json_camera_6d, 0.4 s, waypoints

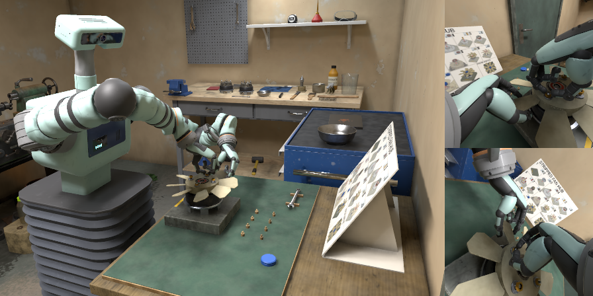R -48 85 1138, 3 95 32, 98 3 -19, 0, tips 15 30 90, 15 48 92, 6 37 53. L -4 92 1166, -43 89 -18, -70 -20 68, 20, tips 13 -16 105, 12 -62 106, 5 -36 62. Base. Camera 583, -4 -95 -32
{"right": {"position": [-0.048, 0.085, 1.138], "rotation": [0.187, -0.322, 0.928, 0.982, 0.028, -0.188], "gripper": 0.000, "thumb": [0.015, 0.030, 0.090], "index": [0.015, 0.048, 0.092], "middle": [0.006, 0.037, 0.053]}, "left": {"position": [-0.004, 0.092, 1.166], "rotation": [-0.569, -0.418, -0.708, -0.701, -0.203, 0.683], "gripper": 0.020, "thumb": [0.013, -0.016, 0.105], "index": [0.012, -0.062, 0.106], "middle": [0.005, -0.036, 0.062]}, "base": [0.000, 0.000, 0.000]}

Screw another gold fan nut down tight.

{"right": {"position": [-0.048, 0.086, 1.138], "rotation": [-0.571, -0.245, 0.783, 0.820, -0.204, 0.534], "gripper": 0.005, "thumb": [0.015, 0.027, 0.090], "index": [0.015, 0.052, 0.092], "middle": [0.006, 0.037, 0.053]}, "left": {"position": [-0.004, 0.092, 1.165], "rotation": [-0.571, -0.412, -0.710, -0.700, -0.207, 0.683], "gripper": 0.017, "thumb": [0.013, -0.017, 0.105], "index": [0.012, -0.059, 0.106], "middle": [0.005, -0.037, 0.061]}, "base": [0.000, 0.000, 0.000]}
